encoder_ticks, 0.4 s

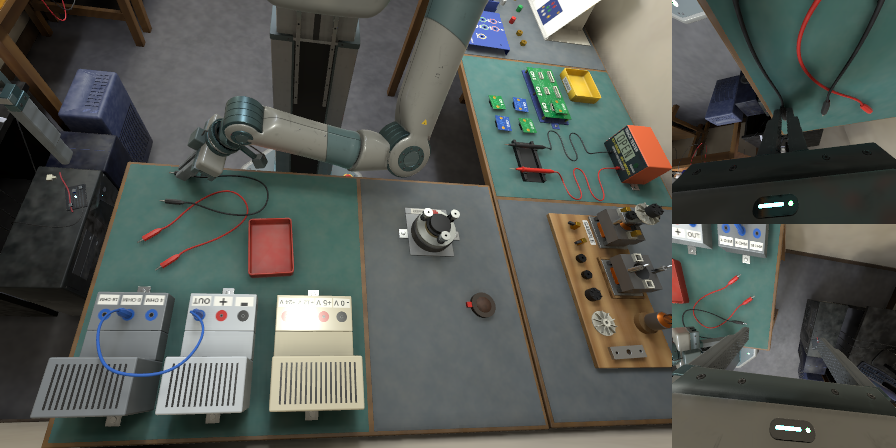R joints 31 80 -28 125 -96 97 -140, 422 -473 233, 0 0 -100, 0 -100 0, 128. L joints 30 -2 -80 103 -146 69 -6, 300 -296 17, -5 -61 -79, 100 -8 0, 10. Torso joints 802. Base. Camera 757 -42 722, -43 13 -89, 1 99 14
2398,2957,1726,3470,961,3155,450,128,2384,2027,1137,3215,388,2837,1979,10,802,0,0,2048

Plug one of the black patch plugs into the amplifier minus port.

2398,2957,1726,3470,961,3155,450,128,2473,2012,1125,3289,385,2950,1970,0,802,0,0,2048
